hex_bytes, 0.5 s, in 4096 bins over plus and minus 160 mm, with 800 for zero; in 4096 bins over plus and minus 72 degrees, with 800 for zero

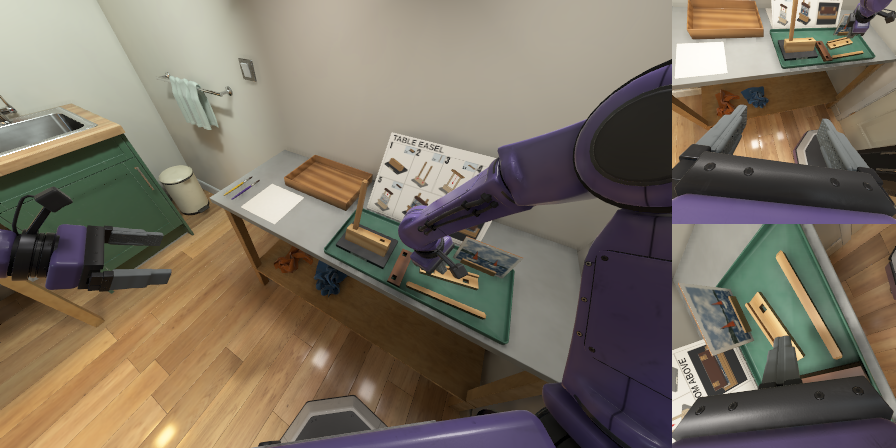R 283 524 332, 51 86 7, -68 45 -58, 0. L -333 345 243, 63 65 43, 58 -1 -82, 94. Camera 632, 0 73 69, 100 0 0

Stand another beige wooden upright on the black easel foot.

93F8228CF76587B6BDA8D800800800800800800000
